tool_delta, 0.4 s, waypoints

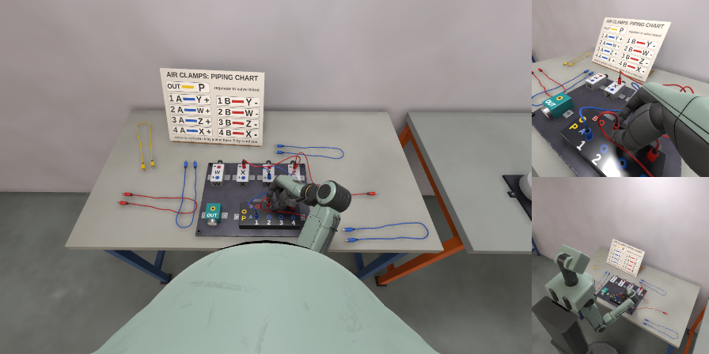R 19 735 390, -48 87 -13, -25 1 97, 3, tips 19 40 148, 22 72 150, 8 52 84, -14 49 77. Base. Head 0 56. Camera 810, 0 83 56, 100 0 0

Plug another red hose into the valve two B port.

R504500500500500500504t500498501i498503500m499501511r500499504 B500500500
